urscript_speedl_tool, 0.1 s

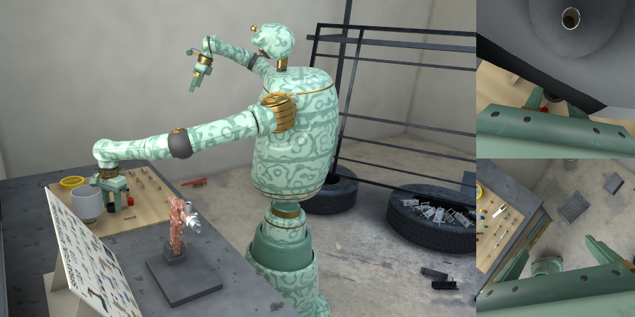R -187 353 1750, -35 94 5, 15 0 99, 110. L -419 673 1167, 1 100 0, -88 0 47, 41. Base. Camera 708, 2 37 93, 100 -4 0

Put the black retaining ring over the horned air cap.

speedl(in_tool([0.000, 0.000, 0.000, 0.00, 0.00, 0.00]), a=5) # right
rq_move(0) # right
speedl(in_tool([0.005, -0.001, -0.150, -0.18, -0.13, -0.26]), a=5) # left
rq_move(253) # left
set_base([0.000, 0.000, 0.00])
